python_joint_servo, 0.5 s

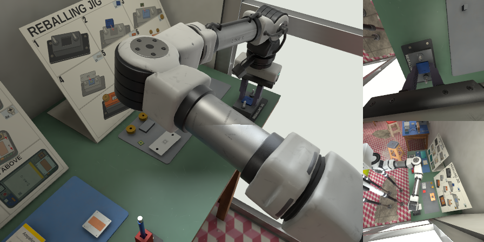R joints 6 96 96 106 -95 -82 -17, 496 -418 35, 0 0 -100, 100 -8 0, 30. Torso joints 605. Base. Camera 397 197 546, 31 -62 -72, -88 -48 3
arm.servo_j([0.104, 1.682, 1.674, 1.848, -1.651, -1.439, -0.292])
arm.gripper.move(0.030)
torso.move(0.605)
base.move(0.000, 0.000, 0.000)

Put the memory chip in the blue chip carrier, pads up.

arm.servo_j([0.099, 1.698, 1.646, 1.850, -1.674, -1.462, -0.293])
arm.gripper.move(0.045)
